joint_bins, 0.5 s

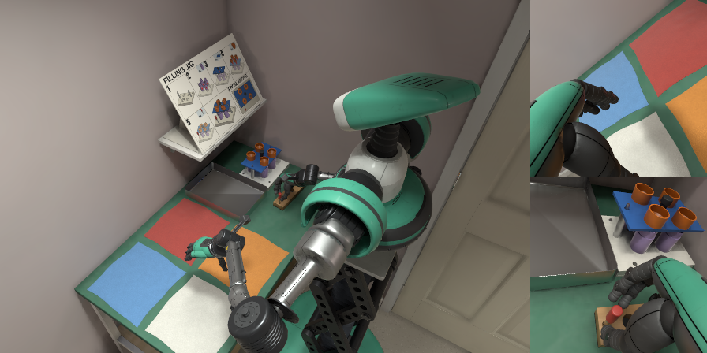R joints -20 15 -13 113 -15 -56 67, 378 -196 76, 17 25 -95, 81 -59 -1, 28, tips 15 25 124, 23 68 125, 6 68 125, -10 40 66, -21 39 60. L joints 29 82 -61 129 29 -51 67, 378 277 204, 0 -1 -100, -100 0 0, 96, tips 15 12 123, 21 -106 124, 4 -106 125, -13 -107 122, -28 -104 102. Torso joints 441. Base. Camera -124 797 1273, 36 -62 -70, -86 -51 1

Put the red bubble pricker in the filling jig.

127 128 128 128 128 128 128 30 128 132 128 128 122 128 128 122 128 128 128 128 128 128 128 128 128 128 128 128 128 128 255 128 128 128 128 128 128 128 128 128 128 128 128 128 128 128 128 128 128 128
